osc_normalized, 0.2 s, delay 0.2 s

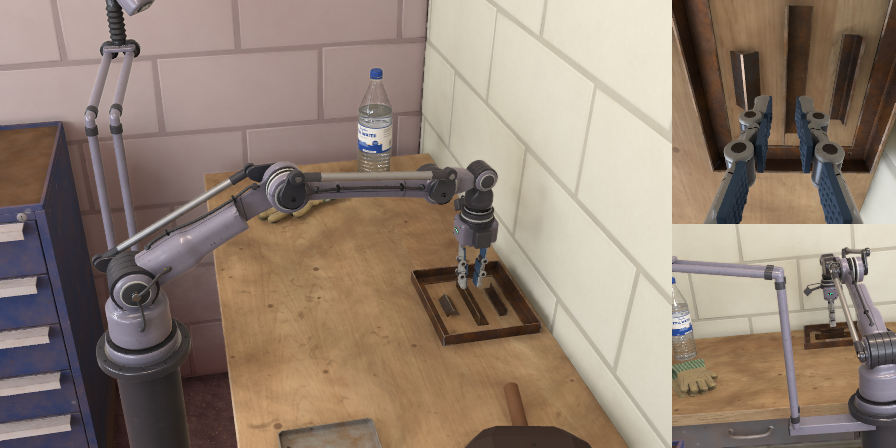R 660 83 74, 0 -1 -100, 100 -1 0, 19. Camera 126 -1167 1020, 17 84 -52, 98 -20 0

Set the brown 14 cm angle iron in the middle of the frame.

[-0.012, -0.052, 0.160, 0.000, 0.000, 0.000, -0.83]
